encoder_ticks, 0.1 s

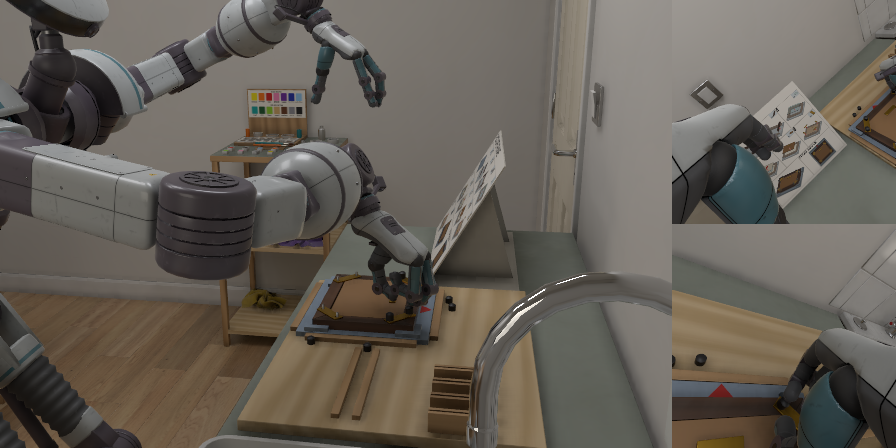R joints 112 21 -93 103 50 -101 111, 728 47 65, -2 1 -100, 86 -51 -2, 8, tips 24 38 133, 26 78 135, 9 54 92. L joints 83 95 -27 119 98 -75 14, 553 474 371, 0 0 -100, -97 25 0, 119, tips 21 14 152, 30 -130 154, 6 -130 154. Torso joints 418. Base. Camera 855 -1153 574, -19 94 -29, 98 19 -2
3321,2284,993,3223,2612,903,3313,8,24,38,133,26,78,135,9,54,92,2989,3132,1739,3404,3159,1189,2202,119,21,14,152,30,-130,154,6,-130,154,418,0,0,2048

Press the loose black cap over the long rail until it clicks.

3311,2284,993,3223,2608,909,3317,8,24,38,133,26,78,135,9,54,93,2990,3131,1740,3404,3158,1187,2203,119,21,13,152,30,-130,154,6,-130,154,417,0,0,2048
